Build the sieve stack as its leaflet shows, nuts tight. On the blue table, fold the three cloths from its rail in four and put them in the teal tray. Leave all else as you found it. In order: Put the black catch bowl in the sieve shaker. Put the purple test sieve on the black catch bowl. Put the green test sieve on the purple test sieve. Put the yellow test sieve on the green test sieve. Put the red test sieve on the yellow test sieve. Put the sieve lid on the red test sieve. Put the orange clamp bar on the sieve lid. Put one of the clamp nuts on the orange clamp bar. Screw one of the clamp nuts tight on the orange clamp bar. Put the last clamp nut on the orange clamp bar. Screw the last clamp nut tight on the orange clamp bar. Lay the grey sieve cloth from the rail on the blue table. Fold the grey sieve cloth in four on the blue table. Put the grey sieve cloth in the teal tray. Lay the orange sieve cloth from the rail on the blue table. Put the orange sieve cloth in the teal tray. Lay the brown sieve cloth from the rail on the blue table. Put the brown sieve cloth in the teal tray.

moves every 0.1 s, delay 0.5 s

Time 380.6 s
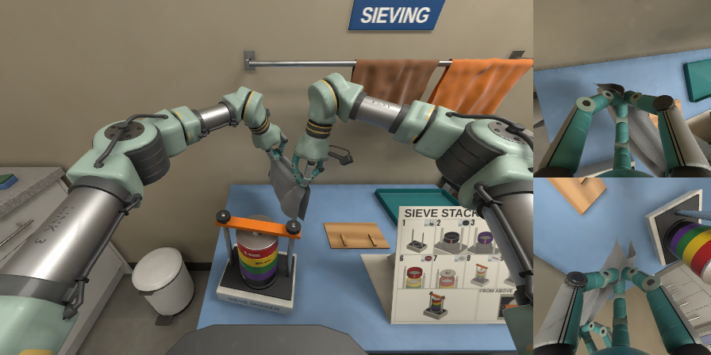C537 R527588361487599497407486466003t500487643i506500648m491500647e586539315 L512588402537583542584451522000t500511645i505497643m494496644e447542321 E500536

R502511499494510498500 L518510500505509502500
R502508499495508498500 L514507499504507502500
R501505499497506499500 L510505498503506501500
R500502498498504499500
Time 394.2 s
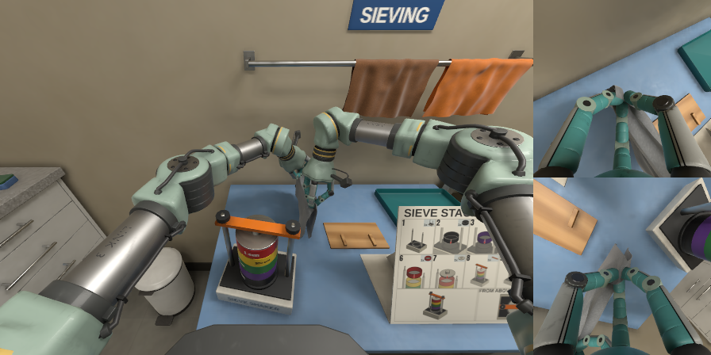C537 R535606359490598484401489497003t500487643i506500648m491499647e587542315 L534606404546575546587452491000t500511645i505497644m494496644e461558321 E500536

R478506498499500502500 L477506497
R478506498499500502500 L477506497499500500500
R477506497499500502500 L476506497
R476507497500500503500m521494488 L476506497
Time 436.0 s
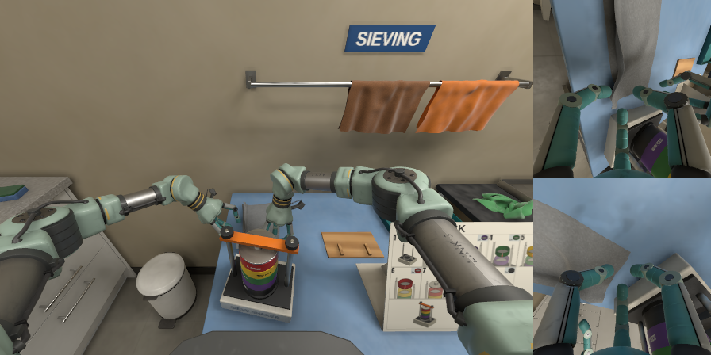C537 R509644358490599488501488401029t500477647i519511646m481511646e567563321 L470640366558581506564450558037t500527647i523487647m477487647e397573306 E500536

R502493511t500498500i502501500m498501500 L505493506493483509500t500501500i501500500m499499500
R502493511502500499500 L505493506493483509500
R503493511502501499500t500498500m498501500 L506494506493484510500t500501500
R503493510503501499500t500499500 L505494507493484510500
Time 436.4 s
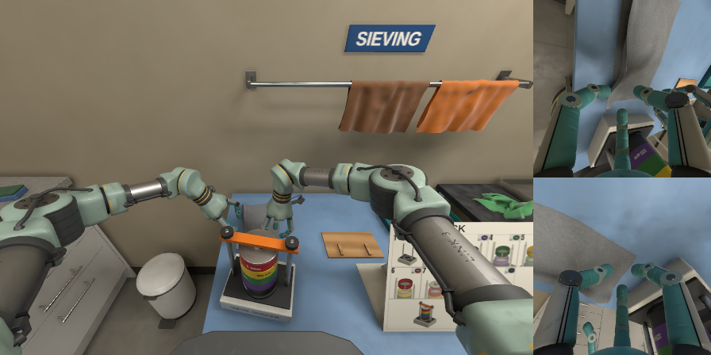C537 R510642362491599491500491400032t500476647i521512646m479512646e565562322 L471638368547588509556462573039t500527647i524486647m476487647e401567310 E500536

R503493510503500499500t500498500i502501500 L506496507493484510500t500501500i501499500m499500500
R502493510t500499500 L506496507493483509500
R502493511502500499500t500498500i502501500m498501500 L506497507493483509500
R502493511502500499500 L506496508493483509500
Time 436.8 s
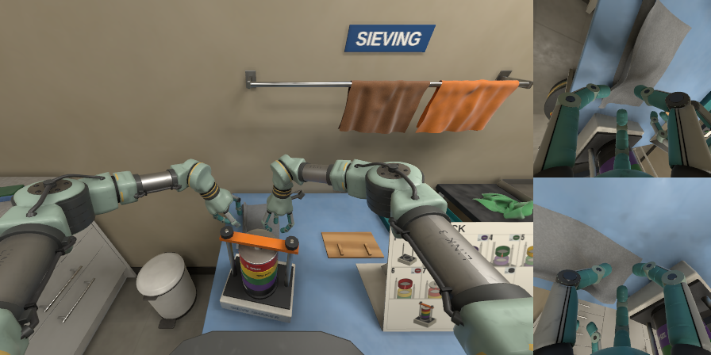C537 R510640366492599493500493400036t500474647i523513646m477513646e563561322 L472636371535593510543475586041t500528647i524486647m475486647e408562313 E500536

R503493510503500499500i501501500 L506497508493484510500
R502493509502500499500t500499500 L506497507494485509500
R502494508502500499500 L505497506495486508500t500501500i501500500m499499500
R502495506 L504497504496489506500
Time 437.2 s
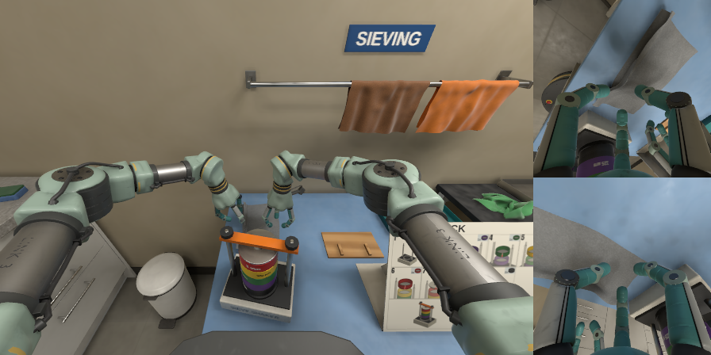C537 R511638371493600496500496400040t500472647i524514646m476514647e561560322 L473635374522597507527487595042t500529647i525485647m475486647e417559317 E500536

R501496504 L502498502497492504500
R501497501501500500500 L501498500
L501498499500498501500
hold
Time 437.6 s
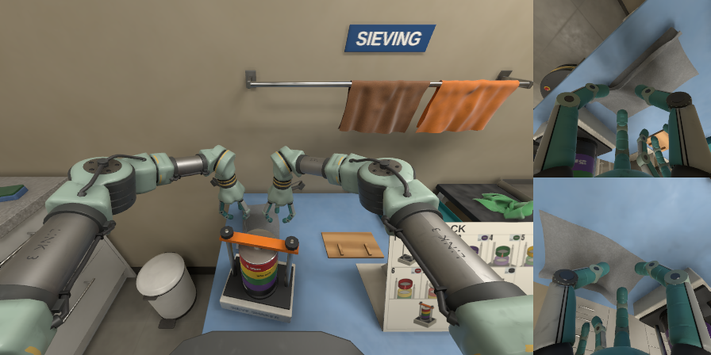C537 R511636375494600498500498400043t500470647i525515646m474515647e558559322 L475635377511599502510497599043t500529647i526485647m475486647e429557320 E500536

hold
L500499498
hold
hold
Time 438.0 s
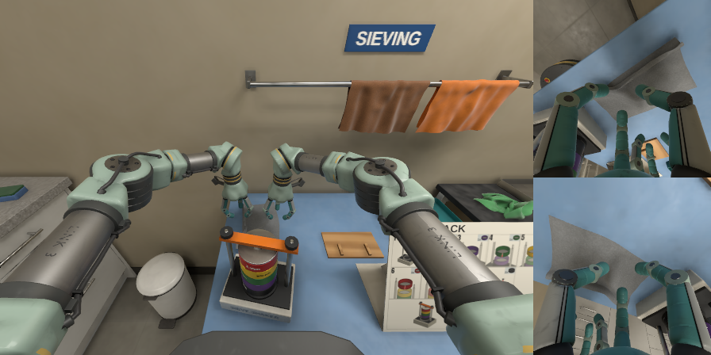C537 R512635377495600499500499400043t500470647i525515646m474515647e557559322 L475634378506600500500500600045t500530647i526485647m474485647e433557321 E500536

hold
R502498498 L502499498500498501500
R504497498 L505500499500495501500
R508495498 L508502499500491502500
R510493498500501499500t500501500i499499500m501499500 L511503499499488502500
R511492498m501500500 L512503499499486502500
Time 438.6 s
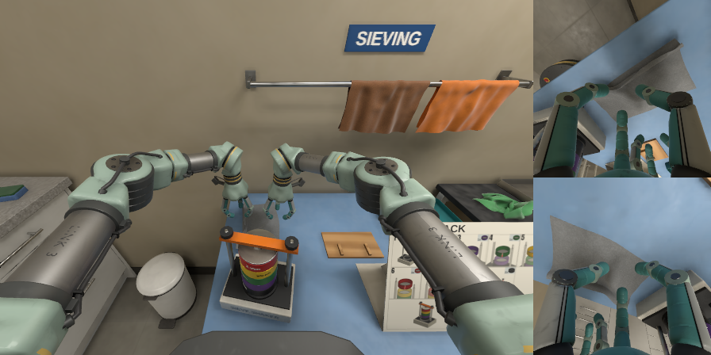C537 R512635377495600500500500400043t500470647i525515646m474515647e557559322 L475634378506600500500500600045t500530647i526485647m474485647e433557321 E500536

R511492498 L512503499500485502500
R511493498 L511503499500485502500
R511493497t500501500i499499500m501499500 L511503499500486502500
R511493497i500500501m500499500 L512503499500486502500
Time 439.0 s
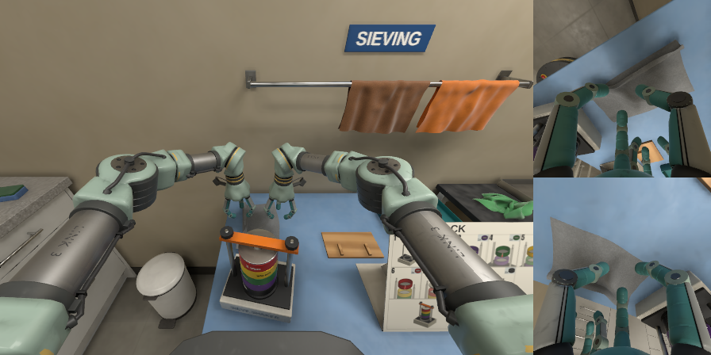C537 R514634377495600500500500400043t500470647i525515646m475515647e559558322 L478635378504600500491500600045t500530647i526485647m474485647e436557322 E500536

R511493497501500499500i499500500m501499500 L512503499500486502500
R511493498 L512503499500486502500
R511493498t500501500i498499500 L511503499500486501500
R509493498i500499500 L511503499500487501500
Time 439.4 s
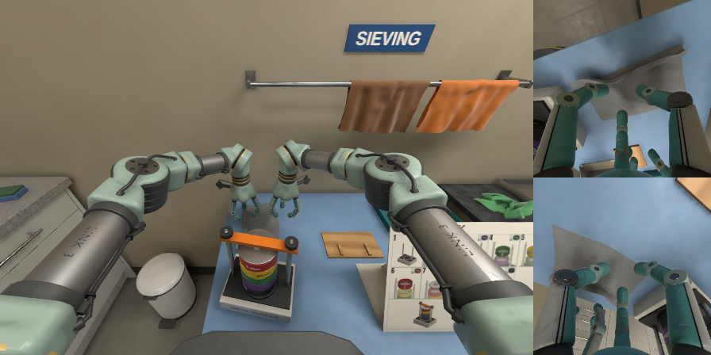C537 R517632377496600500499500400041t500471647i524514646m475515647e562556322 L481637379502600500474501597045t500530647i526485647m474485647e442559322 E500536

R508493498 L509502499500488501500
R507494498i501500500 L507501499500491501500
R505496498 L504501498500493501500
hold
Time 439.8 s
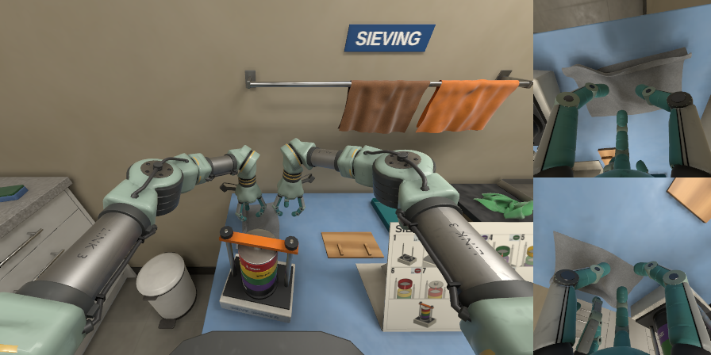C537 R521630376496600501499501400039t500472647i523514647m476514646e566554321 L485639379500600500458500591045t500530647i526485647m474485647e447561322 E500536

hold
R500498498 L499498498
R500498498500500499500
hold
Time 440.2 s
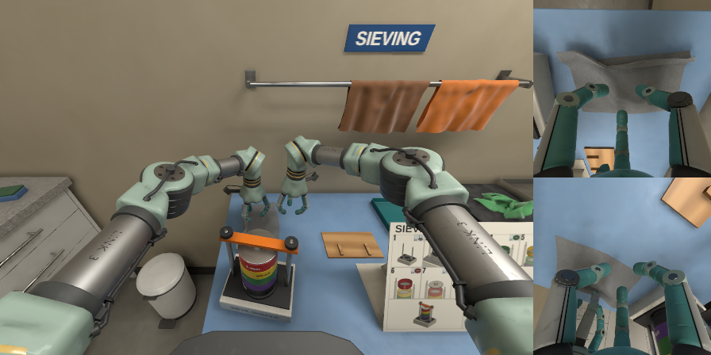C537 R524629376496600501499501400039t500473647i524513647m476514646e568553321 L488640380498600499447500585045t500530647i526485647m474485647e452562322 E500536

hold
hold
hold
R499499498
L499498496
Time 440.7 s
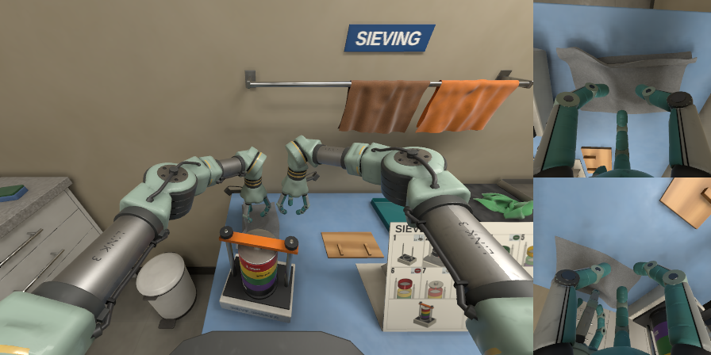C537 R524628376497600500499500400039t500473647i524513647m476514646e568553321 L489640380498600499446500584045t500530647i526485647m474485647e453562322 E500536

hold
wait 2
R500499498 L499499498
R500504498e495509501 L499504498e507507499
R500512498e495517501 L499513497e506516499
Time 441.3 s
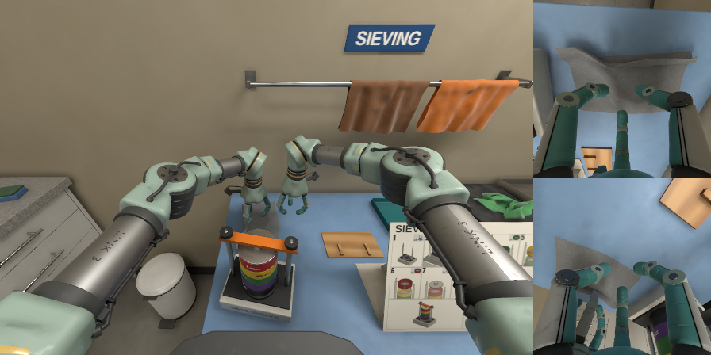C537 R524628376497600500499500400039t500473647i524513647m476514646e568553321 L489640379498600499446500584045t500530647i526485647m474485647e452562322 E500536

R500521498e495525501 L499521497e506524499
R500524498e495528501 L499524498e506528499
R499522499e495527501 L499521498e505527500
R500513498 L499513498e505520500
R500504498
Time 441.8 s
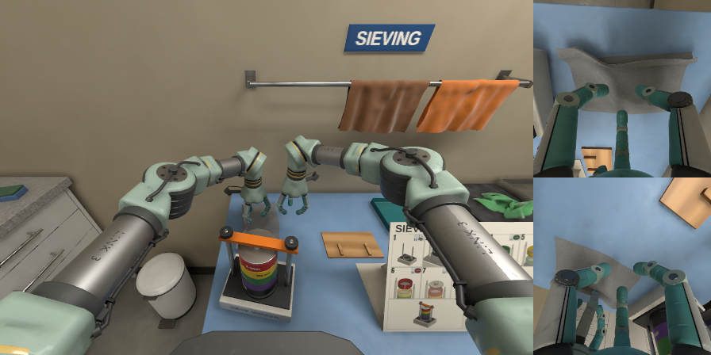C537 R524629376497600501499500400039t500473647i524513647m476514646e568553321 L489640380498600499446500584045t500530647i526485647m474485647e452562322 E500536

R500498498
hold
hold
hold
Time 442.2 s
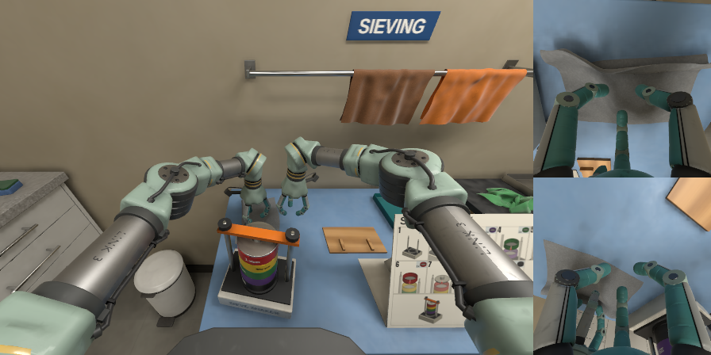C537 R524629376497600500499500400039t500473647i524513647m476514646e568553321 L488640379498600499446500584045t500530647i526485647m474485647e452562322 E500536

L500502498
L500504497
L500507497
L500508497501500500500
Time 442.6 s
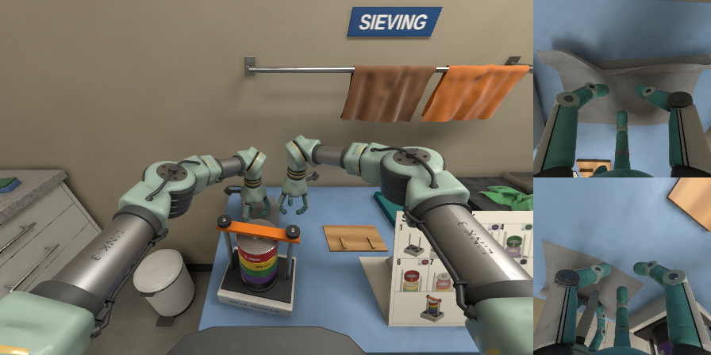C537 R524628376497600501499501400039t500473647i524513647m476514646e568553321 L488640380498600499446500584045t500530647i526485647m474485647e452562322 E500536

L500509498
L500508498
L499506498
L499504497
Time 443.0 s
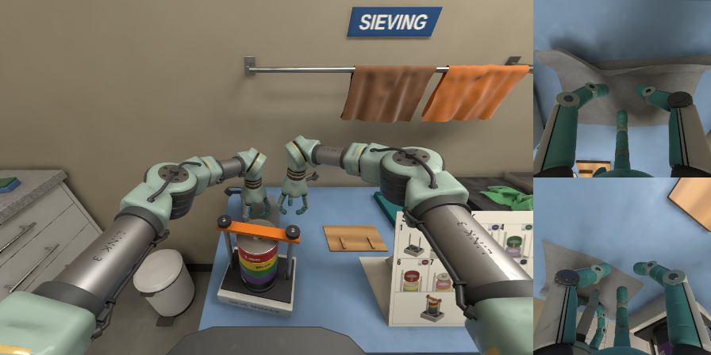C537 R524629376497600500499500400039t500473647i524513647m476514646e568553321 L488641380498600499446500584045t500530647i526485647m474485647e453563322 E500536

hold
L500500497
hold
hold
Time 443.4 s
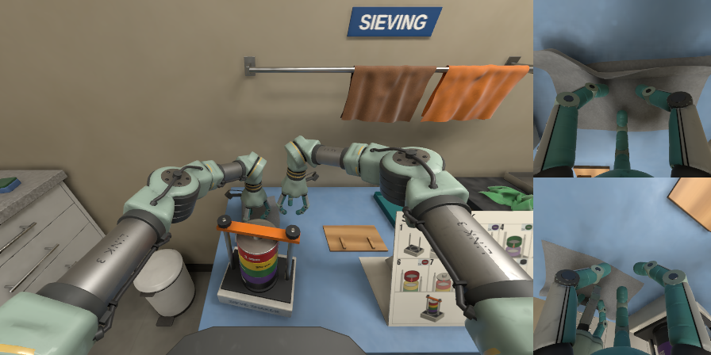C537 R524629376497600500499500400039t500473647i524513647m476514646e568553321 L489645380498600500446499584045t500530647i526485647m474485647e454565322 E500536

hold
hold
hold
L499499498
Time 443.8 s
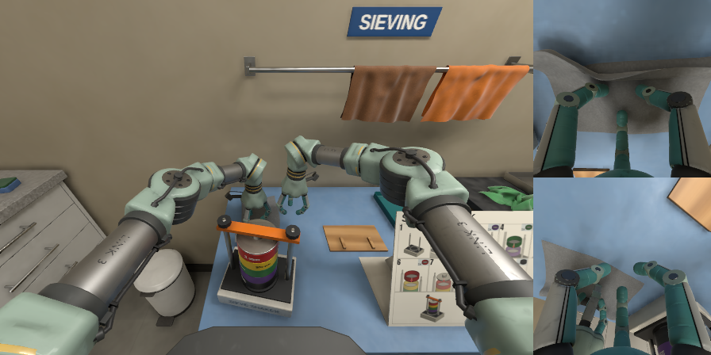C537 R524629376497600500499500400039t500473647i524513647m476514646e568553321 L489646380498600500446499584045t500530647i526485647m474485647e454566322 E500536

L499500498
hold
L499501497
hold
L499501497
hold
L499501497
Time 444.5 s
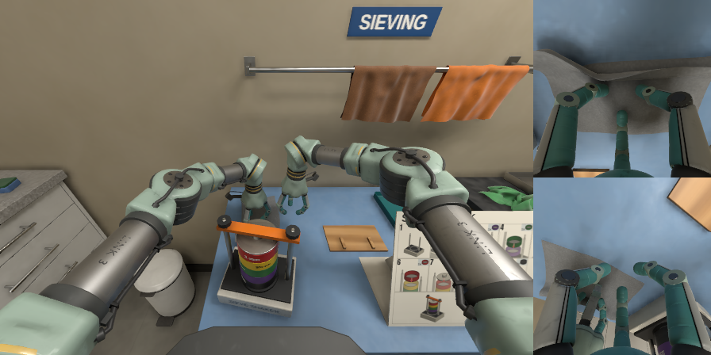C537 R524629376497600500499500400039t500473647i524513647m476514646e568553321 L489646380498600500446499584045t500530647i526485647m474485647e454566322 E500536

hold
L499501497
hold
L499501498
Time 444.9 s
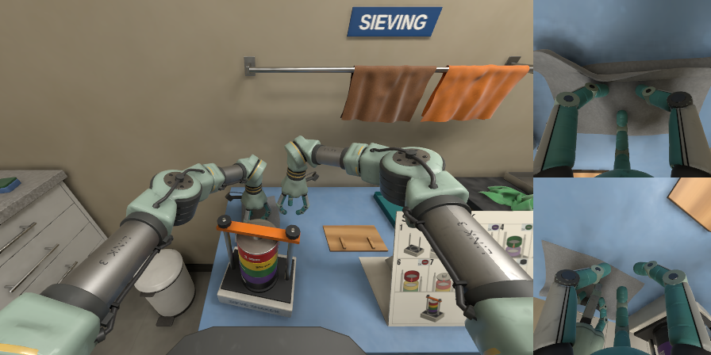C537 R524629376497600500499500400039t500473647i524513647m476514646e568553321 L489647380498600500446499584045t500530647i526485647m474485647e454566322 E500536

L499502498
L499498498
L499498497
hold
hold
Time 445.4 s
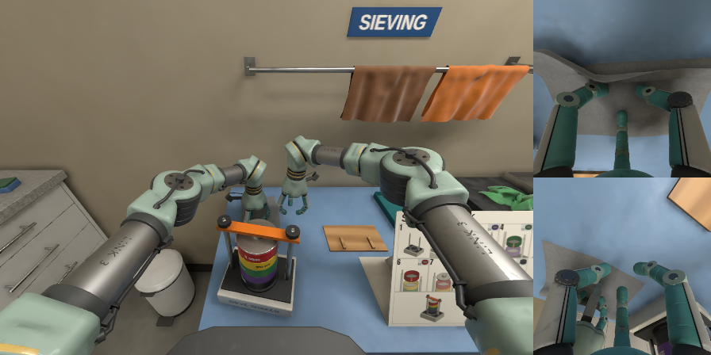C537 R524629376497600501499500400039t500473647i524513647m476514646e568553321 L489647380498600500446499584045t500530647i526485647m474485646e454567322 E500536

hold
hold
hold
Lt500502500i501499500m498500500
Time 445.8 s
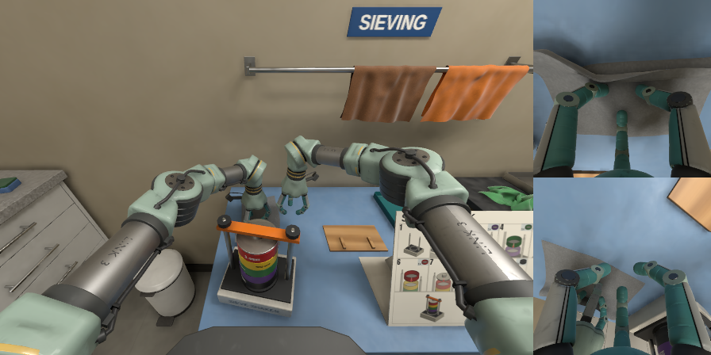C537 R524629376497600500499500400039t500473647i524513647m476514646e568553321 L489647380498600500446499584045t500530647i527485647m474485646e454567322 E500536

L498499497t500503500i502498500m497499500
L497500497t500501500i501499500
L495500497t500504500i504498500m494497500
L495499497t500501500i502499500m496498501
L495499497t500506500i507496500m492495501
L495500497t500502500i504498500m495497501
L495500497t500507500i506496500m490494500
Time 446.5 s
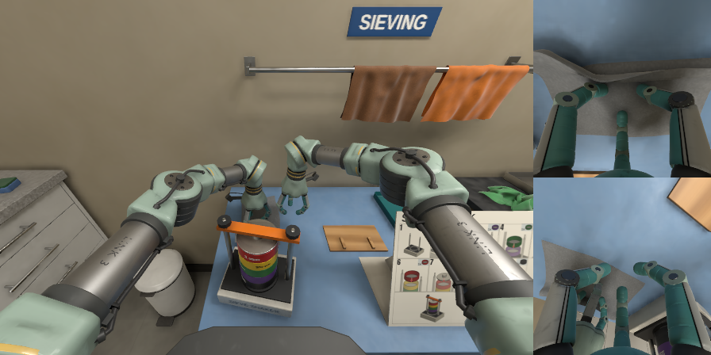C537 R524629376497600500499500400039t500473647i524513647m476514646e568553321 L488647380498600500446499584048t500532647i528484647m472484646e454567322 E500536

L495500497t500502500i501499500m494496500
L495500497t500507500i505497500m489493500
L495499497t500502500i503499500m493496500
L495499497t500507500i509496500m489494500
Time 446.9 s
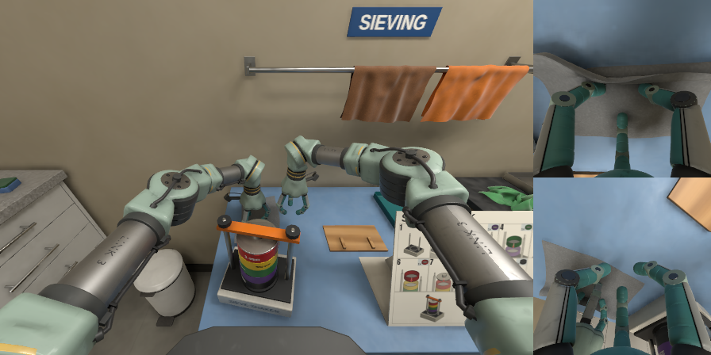C537 R524629376497600500499500400039t500473647i524513647m476514646e568553321 L487647380498600500446499584059t500537647i532481647m467481647e452566322 E500536

L495500498t500502500i506497500m494496500
L495500498t500507500i511494500m491494500
L495500497t500503500i508496500m494497500
L495500497t500507500i512494499m491495500
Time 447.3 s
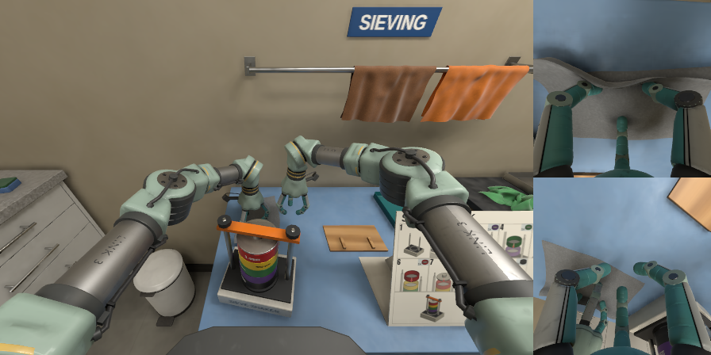C537 R524629376497600500499500400039t500473647i524513647m476514646e568553321 L486647379499600500446499584071t500542647i536479647m460477646e450566322 E500536

L495500497t500503500i509497499m494497500
L495500497t500507500i513495499m490496500
L496499497t500504500i505498500m493498500
L496500498t500507500i505498501m491496500
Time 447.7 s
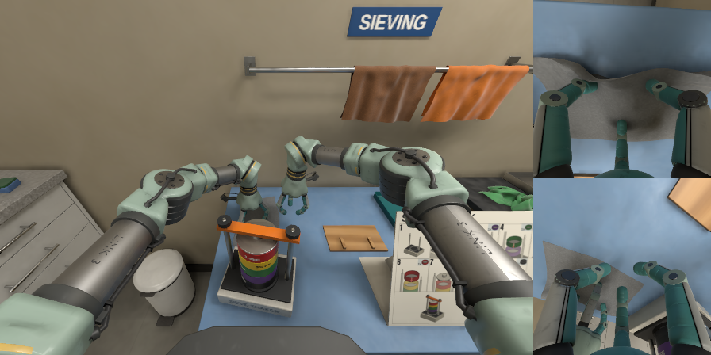C537 R524629376497600500499500400039t500473647i524513647m476514646e568553321 L484647380499600500446499584085t500548647i542474647m454473646e449566322 E500536

L496500498t500504500i502499501m494497500
L495500498t500506500i505498500m493496499
L495500497t500503500m495498499
L495500497t500505500i509497500m493497499
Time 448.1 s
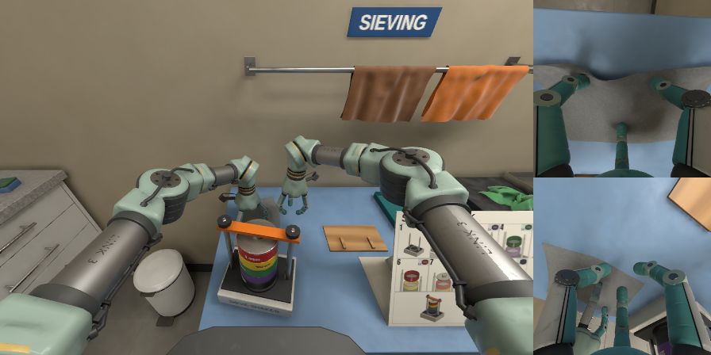C537 R524629376497600500499500400039t500473647i524513647m476514646e568553321 L483647379499600500446499584101t500555647i552470646m447469646e447566322 E500536

L495499497t500503500i507498500m496499500
L495499498t500506500i509496500m494498500
L495500498t500503500i506497499m497499500
L495500498t500506500i508496499m496498500
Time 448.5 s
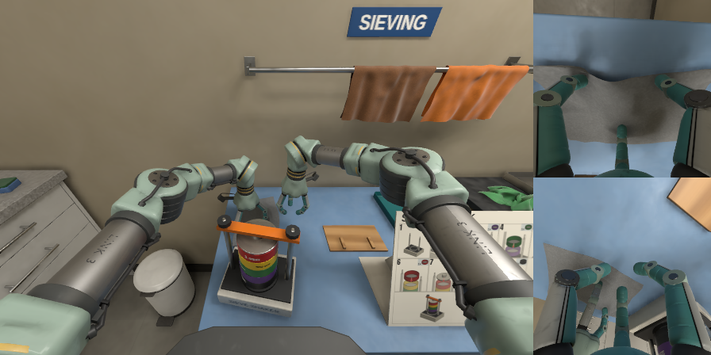C537 R524629376497600500499500400039t500473647i524513647m476514646e568553321 L481647379498600500446499584112t500561647i554468646m441466646e446566322 E500536

L495500497m498499500
L495499497t500506500i507497499m496498500
L495499498m498498500
L495500498t500505500i507497499m496497500
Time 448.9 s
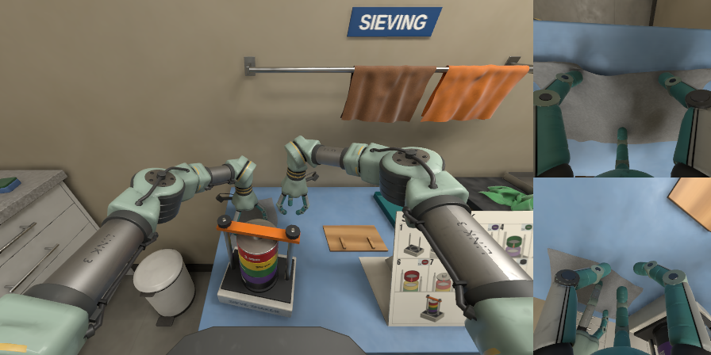C537 R524629376497600500499500400039t500473647i524513647m476514646e568553321 L480647379498600500446499584125t500566647i562465647m436464646e445565322 E500536

L495500498i505498499
Li503499499m498499500
Li500501500
Li496502501m502502501
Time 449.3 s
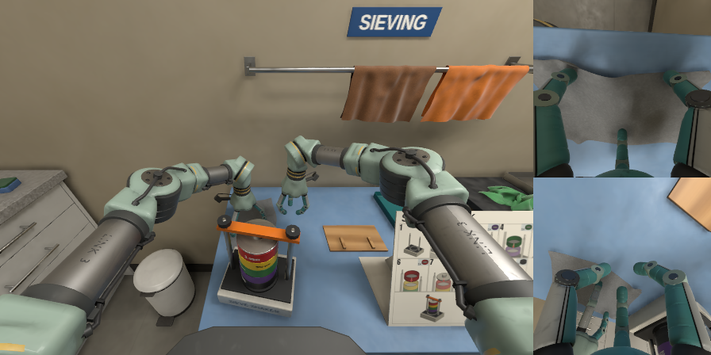C537 R524629376497600500499500400039t500473647i524513647m476514646e568553321 L478647379498600500446499584136t500573647i568461646m433462646e443565322 E500536

Li495502502m503502501
Li495502501m503503501
Lm504503502
Lm504503501
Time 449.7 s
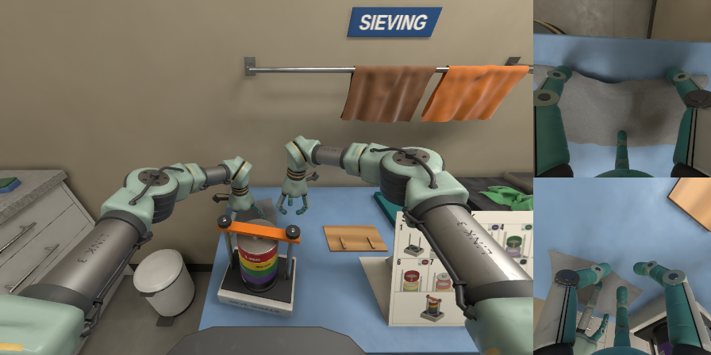C537 R524629376497600500499500400039t500473647i524513647m476514646e568553321 L477648379499600500446499584142t500576647i572460645m430459645e442565322 E500536

Lm505503501
hold
Lm505502501
Lm504502502
Lm504502502
Lt500499499i499501500m505502501
R499499498500499500500 L499493498t500498501i495503502m506503502
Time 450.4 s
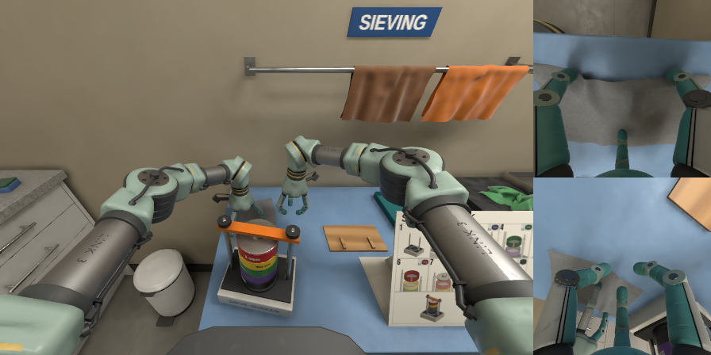C537 R524629376497600500499500400039t500473647i524513647m476514646e568553321 L477648379499600500446499584137t500576647i566462646m433462646e442565322 E500536

R498499499500498500500 L499485498t500499500i499501500m501501500
R497499499500497500500 L498477498500501501500i498501500m502501500
R496499499500496500500 L497474497500503501500t500495500i494503501m506503501
R495500499500495500500 L496479498500506500500t500496500i497502500m503502500
R495500499500494500500 L496486498500509500500t500496500i497502500m503502500
R495500500501494500500 L497492498500510500500t500498499i498501499m502501499
R494500500501494500500 L498495498500511500500t500498499i497501499m503501499
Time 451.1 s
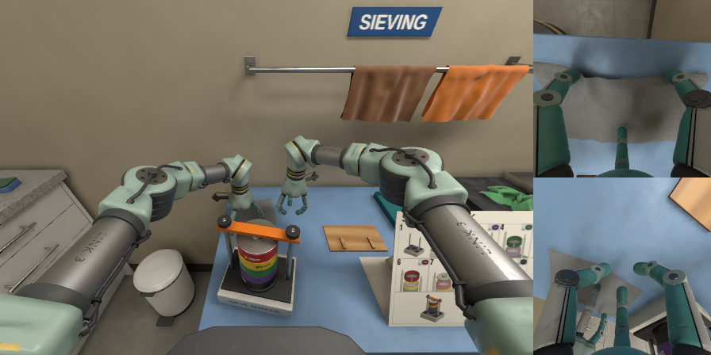C537 R523629376497600500501500400039t500473647i524513647m476514646e567553321 L477644379498600500446499584131t500574647i563464647m437463647e441562322 E500536

R494500500501495500500 L498496498500511500500t500497500i497502500m503502500
R494500499500495500500 L498496498500512499500t500496500i496502500m504502500
R495500499500495499500 L498495498500511499500t500496500i496502500m504503500
R495500499500494499500 L498495498501511500500t500495500i496502500m504502500
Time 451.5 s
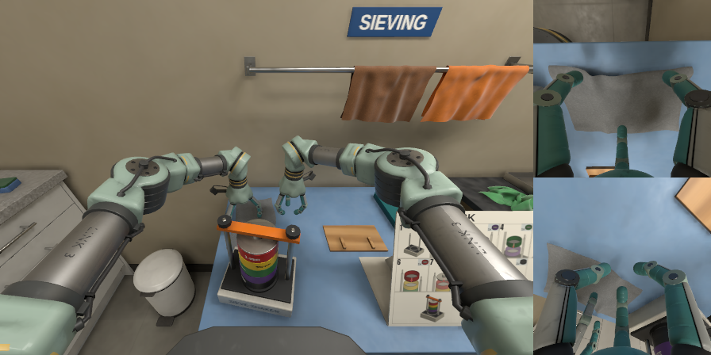C537 R521629377497600500508500400039t500473647i524513647m476514646e565554322 L476639379498600500454499589120t500569647i559466647m441466647e439558322 E500536

R495499499500494500500 L498495498501511500500t500497500i496502500m504502500
R495499499500494500500 L497496498500511500500t500496500i496503500m504503500
R495499500500495500500 L497496498500511500500t500492500i496502500m504503500
R495500500500495500500 L497496498500511500500t500495500i496502500m504503500
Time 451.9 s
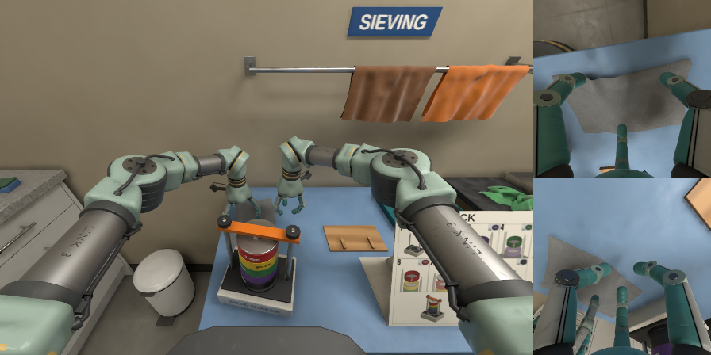C537 R519630377497600500514501401039t500473647i524513647m476514646e563554322 L475638379499600500466500594111t500565647i554469647m446469647e438558322 E500536

R495500499501495500500 L497496498500512500500t500493500i496502500m504502500
R495500499501494500500 L497497498500512500500t500497500i496503500m504502500
R494500499501494500500 L498496498500511500500t500493500i496503500m504502500
R495500500500494500500 L498496498500511500500t500498500i496503500m504502500
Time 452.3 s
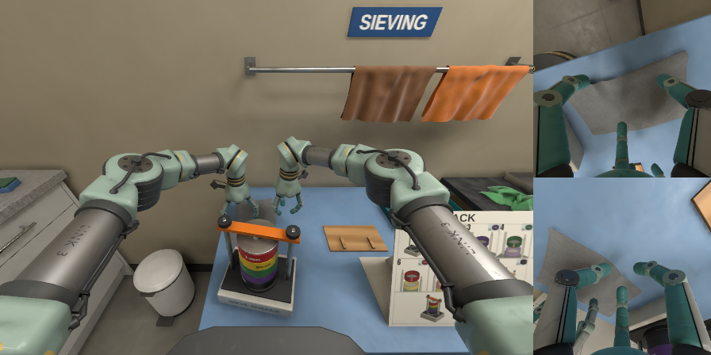C537 R518630378498600500521500402039t500473647i524513647m476514646e560555322 L475637379499600501479499598100t500559647i550471647m450472647e437557322 E500536

R495500499500494500500 L497496498500511499500t500498500i496502500m504502500
R495500499500495500500t500499500 L497496498500511499500t500496500i496502500m504502500
R494500499500495500500 L497496499500511500500t500495500i496502500m504503500
R494500499500495500500 L498496499500511500500t500495500i496502500m504503500
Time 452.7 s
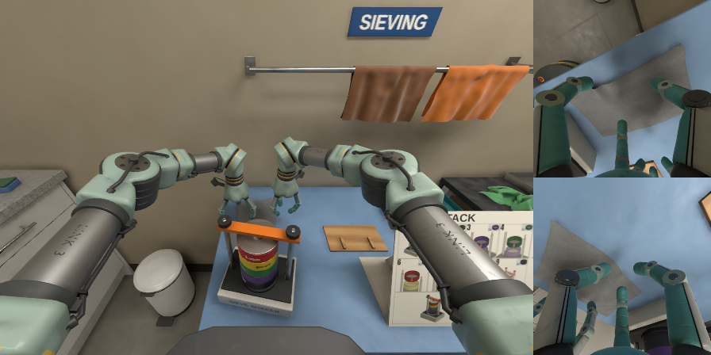C537 R516630378498600500527501404039t500473647i524513647m476514646e558555322 L474636379499600501493499600088t500552647i545474647m455474647e436556322 E500536

R495500499500494500500 L497496498500511500500t500495500i496502500m504503500
R496500499500494500500 L497496498500511500500t500495500i496502500m505502500
R495500499500494500500 L497496498500511500500t500495500i496503500m505502500
R495500499501494500500 L497496498500511500500t500495500i496503500m505502500
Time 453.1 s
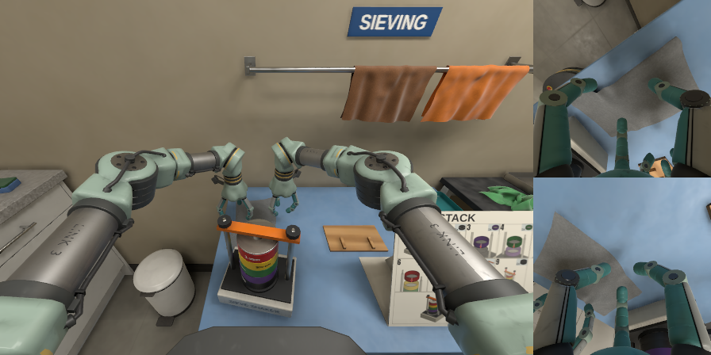C537 R514631378498600500534501406039t500472647i524513647m476514646e556556322 L473635379500600501506499600078t500547647i541477647m459477647e435555322 E500536

R495500499501495499500 L497496498500511500500t500495500i496503500m504503500
R496500499501495499500 L497496498500511500500t500495500i495502500m504503500
R495499499500495500500 L498496498500511500500t500495500i495502500m504503500
R495499499500494500500 L498496498500511500500t500495500i495502500m505502500
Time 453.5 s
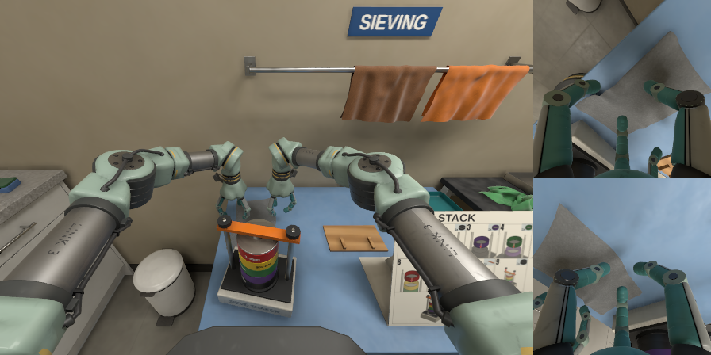C537 R512631379498600500540501408039t500472647i524513647m476514646e553557322 L472634379500600500520500598067t500541647i536479647m464479647e434555321 E500536

R495499499500494500500 L498496498500511500500t500495500i495503500m505502500
R496500499500495500500 L498497498500510500500t500495500i496503500m505503500
R497500498500496500500 L498497498500508499500t500499500i498501500m501501500
R498499498 L499497498500506499500t500495499i494504498m506504498
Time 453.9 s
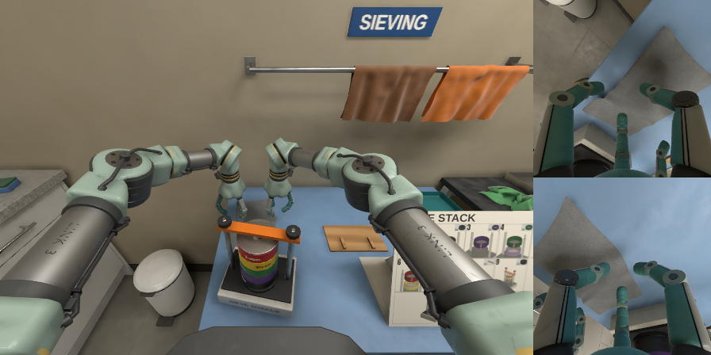C537 R510632379499600500546501411039t500472647i524513647m476514646e550557322 L471633379500600500533500595055t500535647i531482647m469483647e433554321 E500536

Lt500499500i499501500m501501500
L500498498t500495499i494503498m506503498
Lt500501501i501499501m499499501
hold
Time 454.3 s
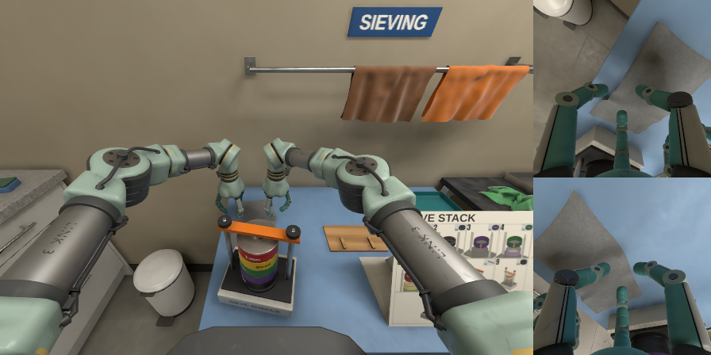C537 R508632380499600500552500414039t500472647i524513647m476514646e548558322 L470633379501600500544500590044t500529647i526485647m474485647e433553321 E500536

Li502499501
hold
hold
hold
hold
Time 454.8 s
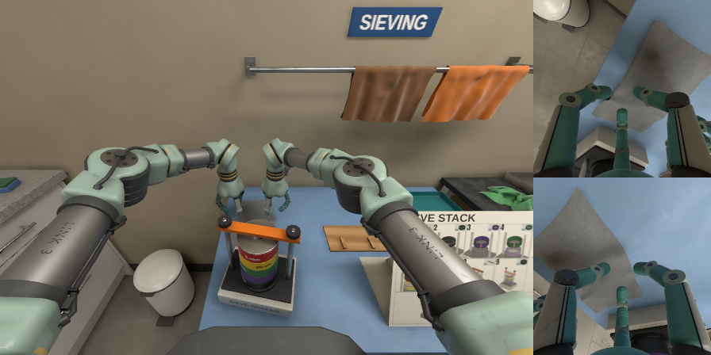C537 R508632380499600500552500415039t500472647i524513647m476514646e547558322 L470632379501600500547499588040t500528647i524486647m476486647e432553321 E500536

R502499497 L501499499
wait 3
R501501497 L501501498
R501505498500499500500 L501505498501500501500
R500510498 L500510498
R500514499501499499500 L500514498
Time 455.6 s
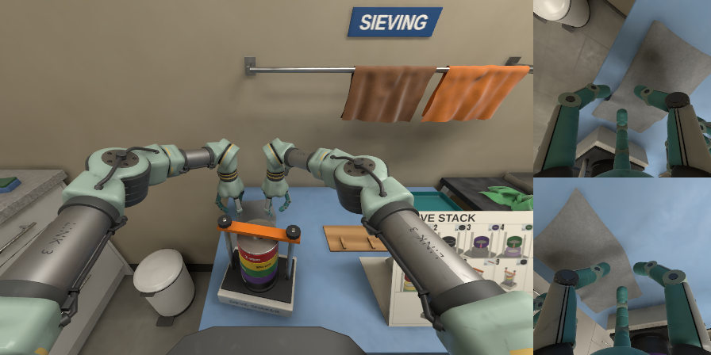C537 R508632380499600500552501415039t500472647i524513647m476514646e547558322 L470633379501600500547499589040t500528647i524486647m476486647e432554321 E500536

R500516498 L500515498500500501500
R500516499501499499500 L501515498
R500515499500499499500 L501515498
R500515499500499499500 L501516498500499501500
R500514498 L500514498
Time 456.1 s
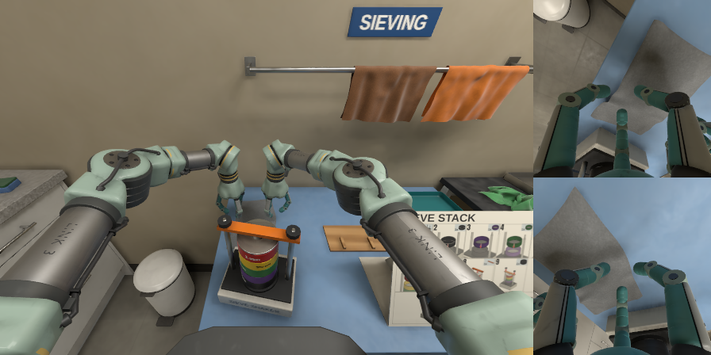C537 R508635380499600500553500415039t500472647i524513647m476514646e546561322 L470635379501600500546499589040t500528647i524486647m476486647e433555321 E500536

R500513498 L500513498
R500510498 L500509498
R501506498501499499500 L501506498
L501503498
